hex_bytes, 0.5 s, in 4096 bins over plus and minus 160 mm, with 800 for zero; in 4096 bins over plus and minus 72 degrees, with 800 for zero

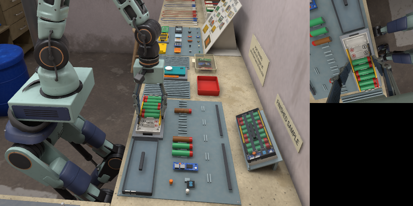R -21 564 781, 0 100 0, -100 0 10, 75. Camera 1421, 0 57 82, 100 1 0

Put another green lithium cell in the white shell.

8627B7766800800800752
